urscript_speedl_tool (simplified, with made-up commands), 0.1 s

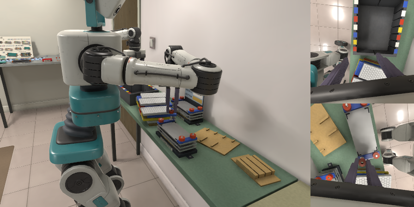R 85 380 875, 0 100 0, -100 0 -4, 23. L -117 323 1230, 0 100 0, 77 0 64, 91. Base. Camera 500, 1 37 93, 100 -2 0

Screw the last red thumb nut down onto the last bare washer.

right: speedl(in_tool([0.000, -0.001, 0.062, 0.00, 0.00, 0.00]), a=5)
right: rq_move(219)
left: speedl(in_tool([0.000, 0.000, 0.000, 0.00, 0.00, 0.00]), a=5)
left: rq_move(74)
set_base([0.000, 0.000, 0.00])
